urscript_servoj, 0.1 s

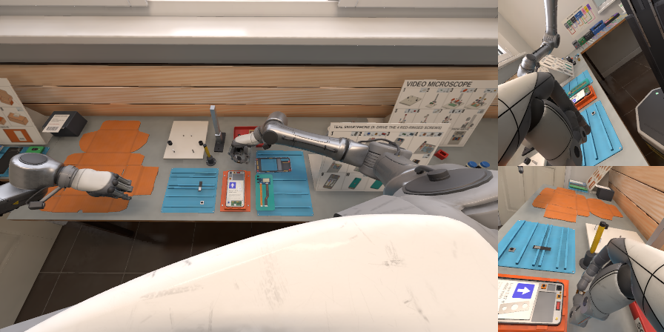R joints 26 43 -48 107 69 -50 0, 519 -106 72, -27 26 -93, 61 79 4, 0, tips 18 39 122, 19 62 124, 7 48 71, -11 45 64. L joints 44 74 -81 88 -33 63 59, 453 301 154, -9 -29 -95, 30 90 -31, 0, tips 22 -47 87, 19 -49 133, 6 -47 80, -11 -44 71. Torso joints 825. Base. Head -18 60. Camera 119 -19 744, 47 -16 -87, -31 -95 0
servoj([0.4498, 0.7501, -0.8389, 1.8680, 1.2073, -0.8767, -0.0055]) # right
rq_move(255) # right
set_thumb([0.018, 0.039, 0.122]) # right
set_index([0.019, 0.062, 0.124]) # right
set_middle([0.007, 0.048, 0.071]) # right
set_ring([-0.011, 0.045, 0.064]) # right
servoj([0.7644, 1.2867, -1.4200, 1.5286, -0.5703, 1.0982, 1.0235]) # left
rq_move(255) # left
set_thumb([0.022, -0.047, 0.087]) # left
set_index([0.019, -0.049, 0.133]) # left
set_middle([0.006, -0.047, 0.080]) # left
set_ring([-0.011, -0.044, 0.071]) # left
set_torso([0.825])
set_base([0.000, 0.000, 0.0000])
set_head([-0.3152, 1.0462])

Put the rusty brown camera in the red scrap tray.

servoj([0.3938, 0.7323, -0.7754, 1.8699, 1.0039, -0.8434, 0.2363]) # right
rq_move(254) # right
set_thumb([0.018, 0.044, 0.120]) # right
set_index([0.020, 0.056, 0.121]) # right
set_middle([0.007, 0.048, 0.070]) # right
set_ring([-0.011, 0.046, 0.063]) # right
set_thumb([0.023, -0.048, 0.087]) # left
set_index([0.018, -0.051, 0.134]) # left
set_base([0.000, 0.000, 0.0001])
set_head([-0.3127, 1.0462])
